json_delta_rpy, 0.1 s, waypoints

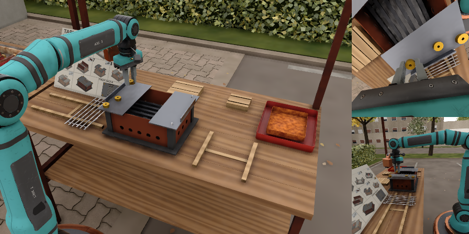R 623 134 184, 0 0 -100, -100 9 0, 25. Base. Camera -106 -711 796, 62 52 -59, 64 -77 0

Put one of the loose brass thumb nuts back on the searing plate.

{"arm": {"position": {"x": 31.7, "y": -57.9, "z": 0.3}, "rotation": {"roll": 0.0, "pitch": 0.1, "yaw": 19.3}, "grip": 0.00}, "base": {"forward": 0.3, "left": 0.0, "turn_left": 0.0}}
